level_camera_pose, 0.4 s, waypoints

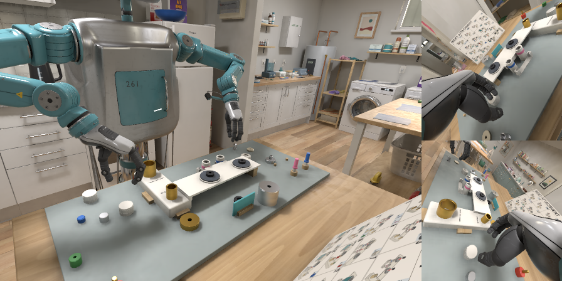R -203 314 490, 2 100 0, 100 -2 0, 48, tips 15 15 125, 24 78 126, 6 78 126. L 103 338 856, 1 100 -4, -38 4 93, 29, tips 15 -25 124, 24 -69 126, 7 -69 126. Base. Camera 436, 2 39 92, 100 -5 0
R449578372502600500600498500048t500500500i500500500m500500500 L526585464501600496462504593029t500500500i500500500m500500500 B500500500

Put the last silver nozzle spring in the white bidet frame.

R449578373502600500600498500049 L531592477501600496465504594029t500500501
